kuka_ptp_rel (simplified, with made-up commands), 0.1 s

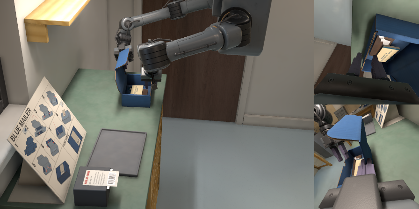R joints 58 37 -70 65 -62 47 30, 529 -106 121, -15 94 -32, 97 8 -23, 5. L joints 83 35 -110 117 -40 -11 77, 379 4 81, 4 -51 -86, 100 8 0, 30. Torso joints 606. Base. Camera 222 1694 993, 6 -86 -51, -100 -9 3

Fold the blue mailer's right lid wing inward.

R: PTP_REL {A1 0.08, A2 -0.02, A3 -0.04, A4 -0.08, A5 -0.05, A6 0.06, A7 -0.02}
R: GRIP(0.4)
L: PTP_REL {A1 -0.27, A2 5.55, A3 0.17, A4 1.37, A5 1.92, A6 2.54, A7 -4.00}
